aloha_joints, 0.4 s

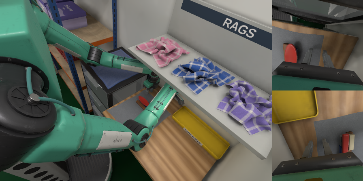R joints 38 2 -31 61 20 -93 -75, 669 -95 836, 0 0 -100, -98 -19 0, 31. L joints 41 5 -49 64 32 -91 -39, 636 47 831, 0 0 -100, 98 19 0, 34. Torso joints 791. Base. Camera 188 -430 1575, 38 54 -76, 87 -48 9
[0.707, 0.095, -0.854, 1.123, 0.566, -1.581, -0.686, 0.31, 0.658, 0.030, -0.548, 1.058, 0.343, -1.619, -1.308, 0.28, 0.791, 0.000, 0.000, 0.000]

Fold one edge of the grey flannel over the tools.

[0.712, 0.083, -0.856, 1.082, 0.564, -1.556, -0.699, 0.28, 0.650, 0.030, -0.551, 1.047, 0.341, -1.602, -1.309, 0.28, 0.791, 0.000, 0.000, 0.000]
